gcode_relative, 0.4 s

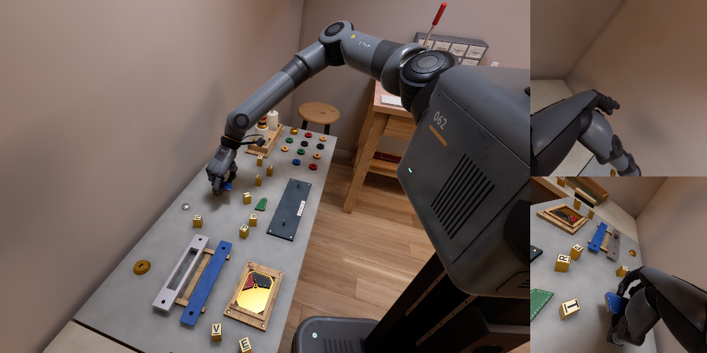R 535 -314 918, -1 -1 -100, 54 84 -2, 18, tips 17 22 108, 26 69 109, 6 44 69, -13 41 62. L 517 308 1289, 45 -88 -16, -86 -47 19, 96, tips 17 13 122, 29 -106 123, 6 -107 125, -18 -107 121. Base. Camera 405 326 1519, 0 -76 -65, -100 -4 5

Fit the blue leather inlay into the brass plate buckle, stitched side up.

T1 G91 G1 X-26.5 Y83.3 Z-0.1 A0.4 B0.2 C26.7 S15.1
